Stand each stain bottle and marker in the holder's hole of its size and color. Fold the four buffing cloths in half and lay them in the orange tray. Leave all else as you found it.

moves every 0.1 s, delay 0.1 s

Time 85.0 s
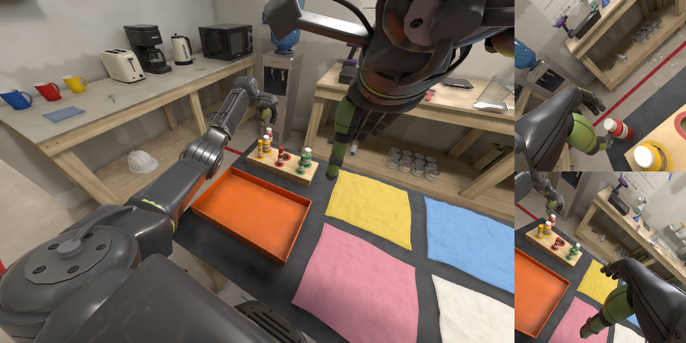C545 R534542309500600500549500587096t515488623i521606624m504606625r487607622l472604602e592503256 L511597423505600507437509423049t515485625i524421626m507421626r490460566l478460559e463573337 E530545

L502508498
L502512498
L502514498
L501515498
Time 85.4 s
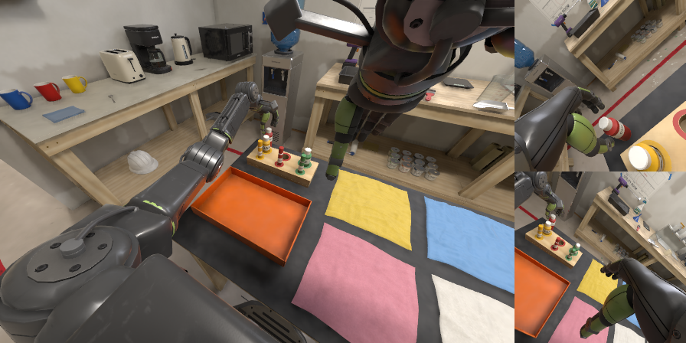C545 R534542309500600500549500587096t515488623i521606624m504606625r487607622l472604602e592503256 L512601423505600507437509423055t515488624i524419626m507418626r490460566l478460559e463575336 E530545

L500515498
L500513499
L500510499
L501506498
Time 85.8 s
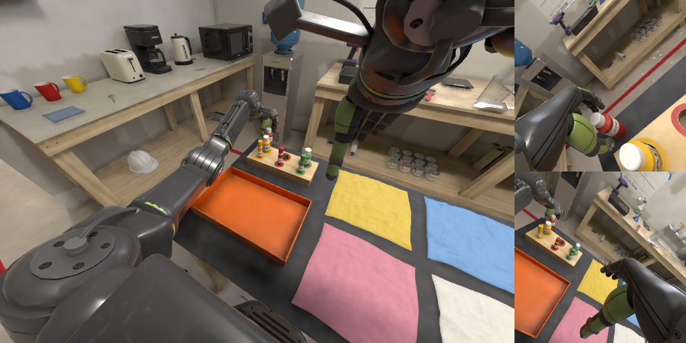C545 R534542309500600500549500587096t515488623i521606624m504606625r487607622l472604602e592503256 L512608423505600507437509423055t515488624i524418626m507418626r490460566l478460559e463578335 E530545

L501503498
hold
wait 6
Lt500493500i500505500m500505500
hold
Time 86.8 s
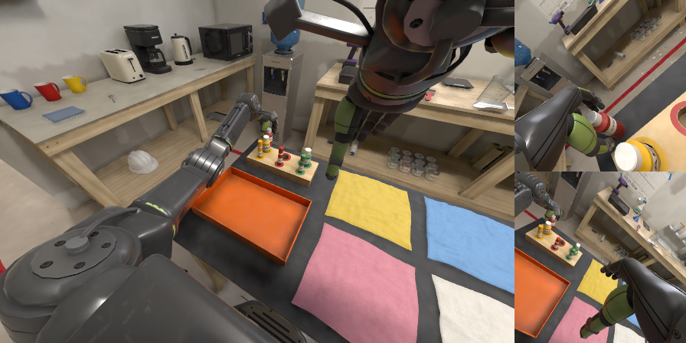C545 R534542309500600500549500587096t515488623i521606624m504606625r487607622l472604602e592503256 L512610423505600507437509423055t515488624i524418626m507418626r490460566l478460559e463579335 E530545

Li500505500m500505500
Lt500496500i500506500m500506500
Lt500496500i500506500m500506500
Lt500496500i500506500m500506500
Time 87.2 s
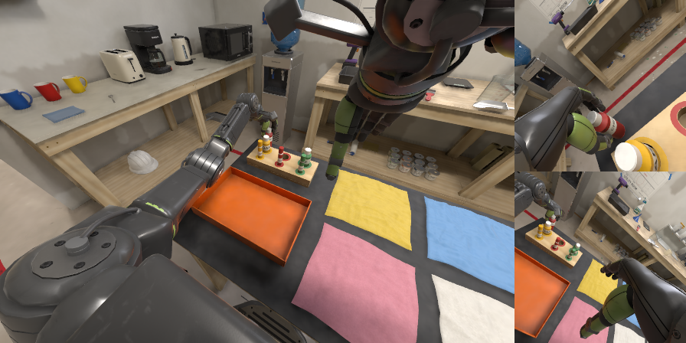C545 R534542309500600500549500587096t515488623i521606624m504606625r487607622l472604602e592503256 L512610423505600507437509423042t515481625i524425626m506424626r490460566l478460559e463579335 E530545

Lt500496500i500506500m500506500
Lt500496500i500506500m500506500
Lt500499500i500506500m500501500
Lt500496499i499502499m500502499
